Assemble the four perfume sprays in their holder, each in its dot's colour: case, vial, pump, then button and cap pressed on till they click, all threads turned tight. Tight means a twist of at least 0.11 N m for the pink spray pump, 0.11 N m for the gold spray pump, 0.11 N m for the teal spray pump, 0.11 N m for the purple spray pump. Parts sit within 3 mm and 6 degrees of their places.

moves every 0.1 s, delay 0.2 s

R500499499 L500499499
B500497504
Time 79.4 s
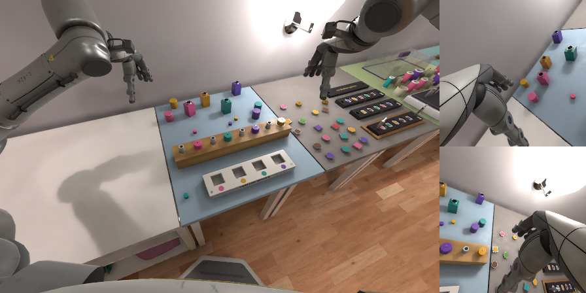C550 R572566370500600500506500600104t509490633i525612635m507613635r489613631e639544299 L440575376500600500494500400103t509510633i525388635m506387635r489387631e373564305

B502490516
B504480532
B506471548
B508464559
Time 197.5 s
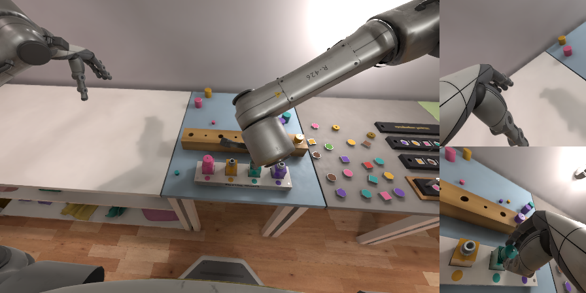C550 R533610331499600500550501586021t515531634i526568636m507568635r489546560e590513327 L404574378500600500494500400103t509510633i525388635m506387635r489387631e359558283

R499500499500562500500t501522493e482508506
R499500499500562500500t501522493
R499500500500563500500t501522493
R500501500500563501500t501521493
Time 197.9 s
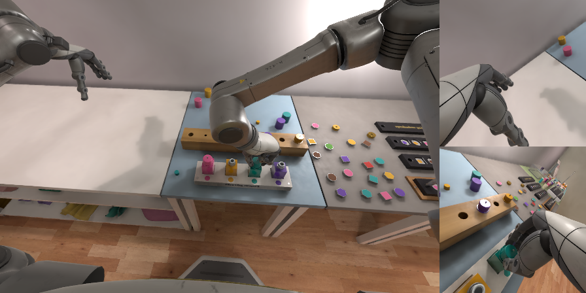C550 R533610331500600500599500516021t515531634i526568636m507568635r489546560e580519331 L404574378500600500494500400103t509510633i525388635m506387635r489387631e359558283

R500501500500563501500t501521493e523519498
R500500500500562501500t501522493
R500500500500562501500t501521493
R501500500501563501500t501521493i498487496e545519487
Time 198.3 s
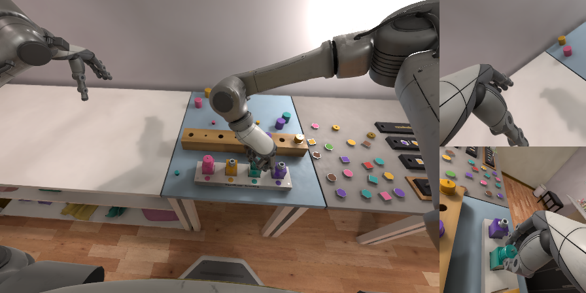C550 R533611331501600500575500434021t515531634i526568636m507568635r489546560e586528331 L404574378500600500494500400103t509510633i525388635m506387635r489387631e359558283

R501500500501563501500t501521493
R501500500501563501500t501521493
R501500500500563501500t501521493
R500500500500558502500t501521494i497488496
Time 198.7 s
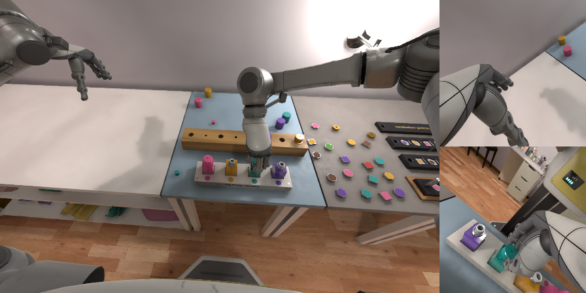C550 R533611331501600500497500400021t515531634i527568636m507568635r489546560e603533327 L404574378500600500494500400103t509510633i525388635m506387635r489387631e359558283

R500500500501550502500t501521493
R501499500501543501500t501522493
R501499500501538501500t501522493e523489479
R501499500501528501500t501522493
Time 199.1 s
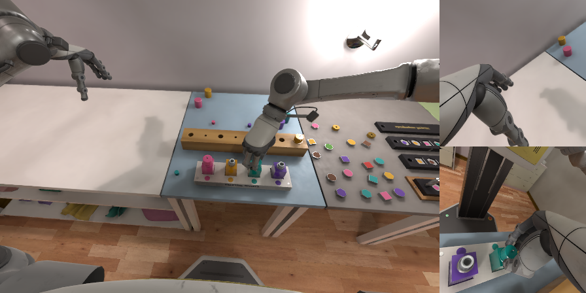C550 R532611331501600499426500433021t515530634i527568636m507568635r489546560e621534316 L404574378500600500494500400103t509510633i525388635m506387635r489387631e359558283

R501500499501515501500t501522493
Rt501522493m499493497
R500500499t501522493
Rt501522493
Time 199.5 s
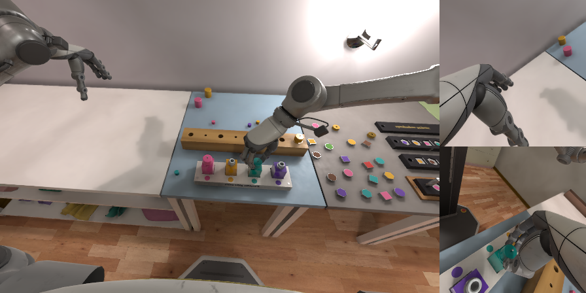C550 R533610331501600499406500466021t515530634i527568636m507566635r489546560e627530310 L404574378500600500494500400103t509510633i525388635m506387635r489387631e359558283

Rt501522493
Rt501522493
R500500499t501522493
Rt500522493
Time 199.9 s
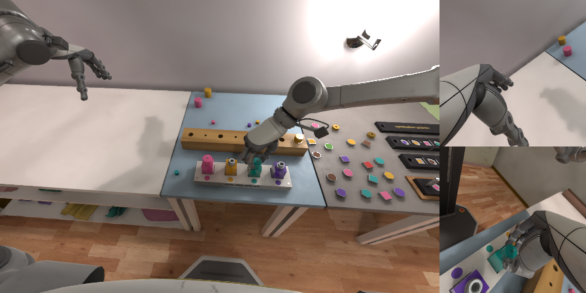C550 R533611331500600500406500466021t515530634i527568636m506567635r489546560e627530310 L404574378500600500494500400103t509510633i525388635m506387635r489387631e359558283

R500500499t500522493
Rt500522493
Rt500522493m500493497
Rt500517495i498491497m500495498
Rt500506499i499497499m500498499
Rt500499500i500501500m499500500
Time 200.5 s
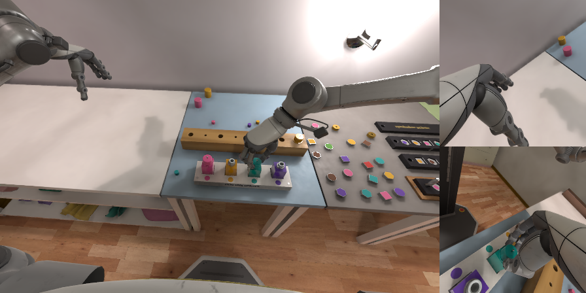C550 R532611331500600500406500466021t515530634i527568636m506567635r489546560e627530310 L404574378500600500494500400103t509510633i525388635m506387635r489387631e359558283

R500499499500500500500m500501500
Ri500501500
Rt500500499i500501500m500501500
Rt500498500i500503500m500503500
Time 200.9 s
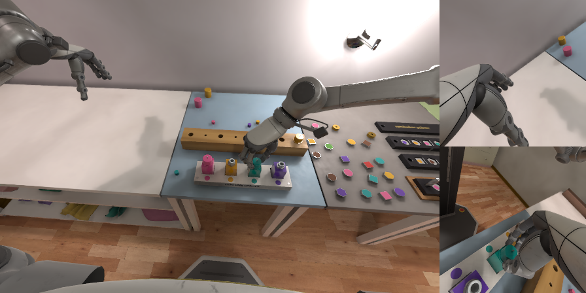C550 R532611331500600500406500466024t515528634i527569636m506568635r489546560e627530310 L404574378500600500494500400103t509510633i525388635m506387635r489387631e359558283

R501498499500499500500t499494500i499508500m500508500r500499503
R501495499500498500500t499491500i499510500m501511500r500499506
R501490499500496500500t498491500i499511500m501512501r500499506
R501485499501491500500t499495500r500499506
R501485501501475500500m500504500r500499505
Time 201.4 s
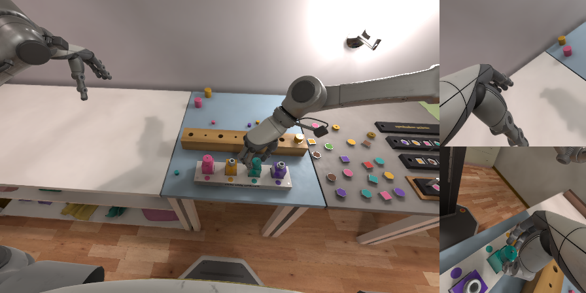C550 R532610331500600500406500465037t514523634i526577636m506575635r489545563e627529310 L404574378500600500494500400103t509510633i525388635m506387635r489387631e359558283

R502489503500458500500r500499504
R503493506499448500500
R504494509499444500500
R505495510500442499500e452500530
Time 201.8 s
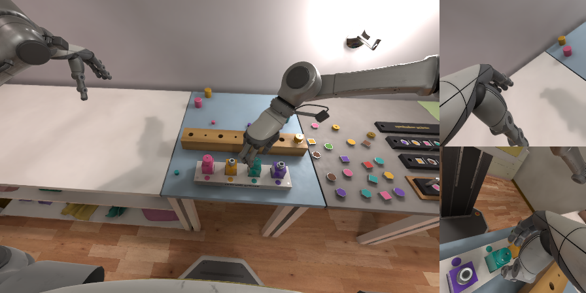C550 R533605332500600501423500436050t513518634i526584636m507583635r489544570e622530315 L403574378500600500494500400103t509510633i525388635m506387635r489387631e359558283

R506496510501442499500e452496526
R506498510500442499500e453495522
R506499511500442499500e457492517
R506500512501443498500e459486513
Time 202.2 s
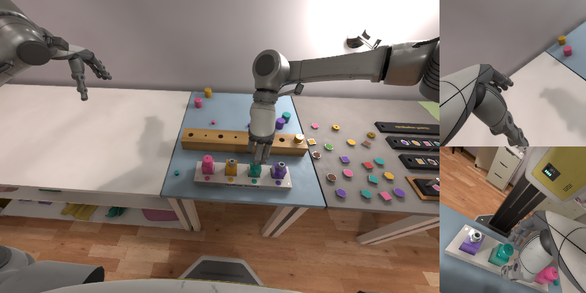C550 R535603336499600500492500400050t513518634i526584636m507583635r489544571e606531325 L404574378500600500494500400103t509510633i525388635m506387635r489387631e359558282

R507500513501443498500e462476508
R507501512501442499500r500499501e465464502
R508501513501442499500e474465498
R508501513501442499500e486474496
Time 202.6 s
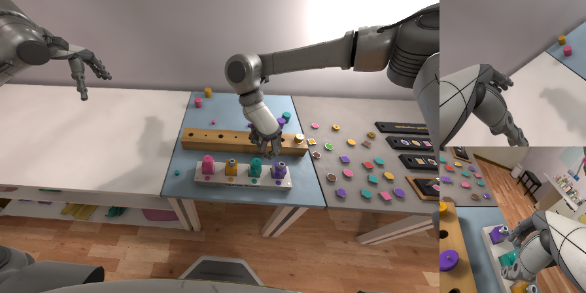C550 R537603341499600500566500425050t513518634i526584636m507583635r489544571e590525330 L404574378500600500494500400103t509510633i525388635m506387635r489387631e359558282

R508501514501442499500e498482495
R509502515501442499500e508483492
R509502516501442500500e517484489
R510502517500442500500e531492487
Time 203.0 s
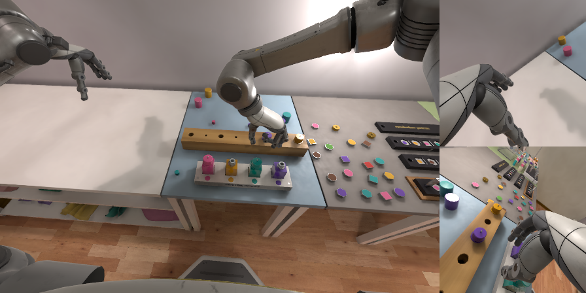C550 R540604347500600500600500497050t513518634i526584636m507583635r489543572e585513328 L404574378500600500494500400103t509510633i525388635m506387635r489387631e359558283

R510502518501442500500
R511504520501445500500
R511504520501449500500
R511503519501460500500
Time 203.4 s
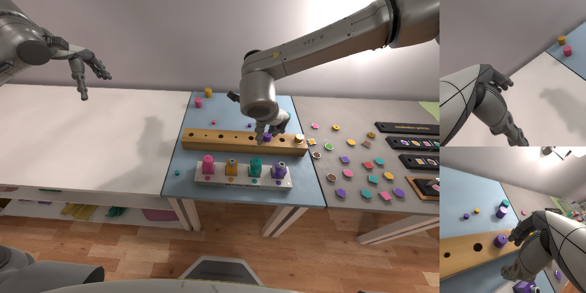C550 R543605355500600499571501570050t513518634i526584636m507583635r489543572e596509323 L404574378500600500494500400103t509510633i525388635m506387635r489387631e359558283

R510503517501471501500
R507502511501484501500
hold
hold
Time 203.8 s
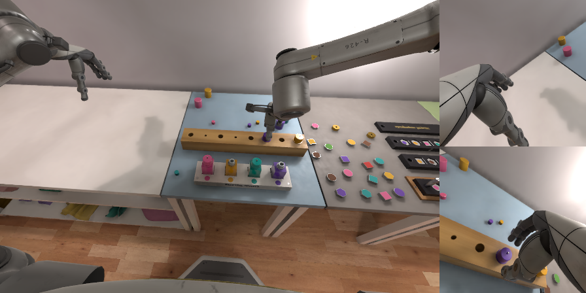C550 R546607363501600499521500598050t513518634i526584636m507583635r489543572e611509316 L404574378500600500494500400103t509510633i525388635m506387635r489387631e359558283

hold
hold
hold
hold
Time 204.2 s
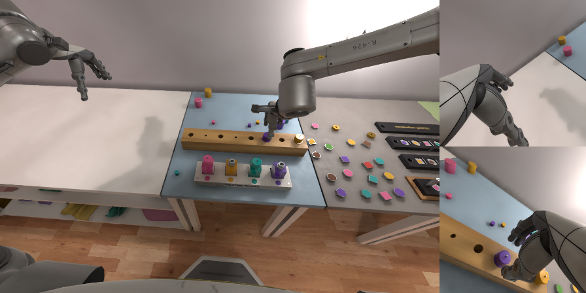C550 R547607364500600500515500599050t513518634i526584636m507583635r489543572e613509315 L404574378500600500494500400103t509510633i525388635m506387635r489387631e359558283

hold
R501505499t500502500i500498500m500499500
R502511498t501505500i500494500m500495500
R502515498
R501515499t501505500i500494500m500495500e496507506
R500512499t501504500i500494500m500495500
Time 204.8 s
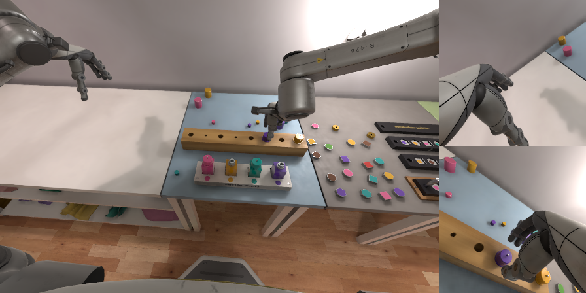C550 R547610364500600500515500599046t513519634i526582636m507582635r489543572e613511315 L404574378500600500494500400103t509510633i525388635m506387635r489387631e359558283

R500508499t501504500i500494500m500495500
Rt501504500i500494500m500495500
R501501499t501504500i500494500m500495500
Rt501504500i500494500m500495500
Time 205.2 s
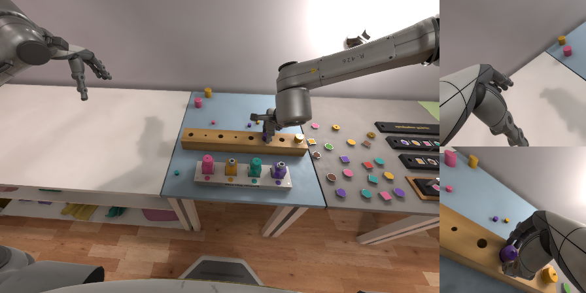C550 R547615364500600500515500599033t514525634i526574636m507575635r489543572e611513317 L404574378500600500494500400103t509510633i525388635m506387635r489387631e359558283

Rt501504500i500494499m500495500
R501498499t500499500i500499499m500495500
R501491499m500495500
R501483499t501507499i499496499m500499499r500500499
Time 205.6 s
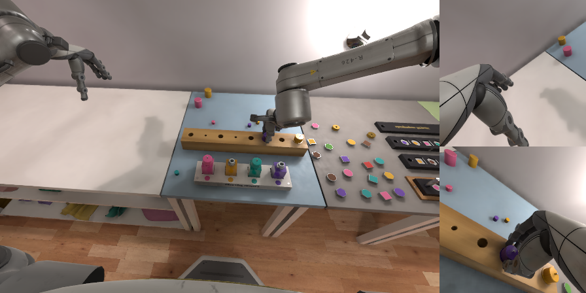C550 R547615364500600500515500599024t515528634i526568636m507569635r489543572e611514317 L404574378500600500494500400103t509510633i525388635m506387635r489387631e359558283

R501475499t502516497i499492499m500497498r500500497
R501470497t502516497i499493499
R502469489500499500500t501515496i498492498m500494498r500500497
R503470478500497500500t501515496i498490497m500493497r500500497
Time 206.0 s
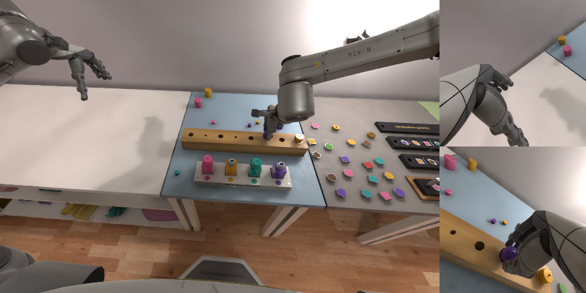C550 R547609364500600500515500599023t515528634i526567636m507568635r489543570e613510315 L404574378500600500494500400103t509510633i525388635m506387635r489387631e359558283

R505473465500490500500t501515496r500500497
R507476456499481500500t501518495i498489496m499492497r500500497e528484466
R508481451499470500500t502520494i498488496r500501497e537488456
R507486451499461500500t502521493m499491496r500501497e541496451
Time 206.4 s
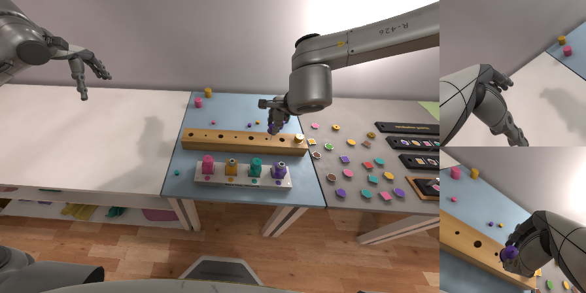C550 R549597356500600501509499600021t515529634i526567636m507568635r489543566e618503307 L404574378500600500494500400103t509510633i525388635m506387635r489387631e359558283

R506493456499458500500t502521493r500501497e538503453
R505497465499460501500t502521494e531507461
R504501475499468501500t502521494i497488496r500501498e522509473
R503502484500476501500t502521494e514508483
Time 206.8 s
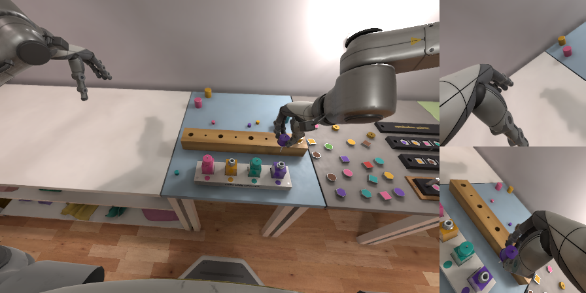C550 R551591338501600500461500592021t515530634i526567636m506567635r489544563e633500289 L404574379500600500494500400103t509510633i525388635m506387635r489387631e359558283

R501502491500486501500t502521494m500492497r500502499
Rt502521494
Rt502521494
Rt501521494
